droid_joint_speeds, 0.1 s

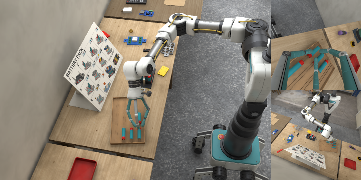R joints 87 18 -87 91 106 -57 28, 572 201 859, -16 63 -76, 81 52 26, 27, tips 0 -20 200, 17 10 200, -17 10 199. Torso joints 279. Base. Camera 380 973 2176, 15 -60 -79, -98 -17 -6

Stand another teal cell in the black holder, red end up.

[-0.10, -0.02, -0.04, -0.05, -0.06, 0.05, -0.06, 0.84, 0.000, 0.000, 0.000, 0.000, 0.000, 0.000, 0.000, 0.000, 0.000, 0.000, 0.000, 0.000, 0.00]
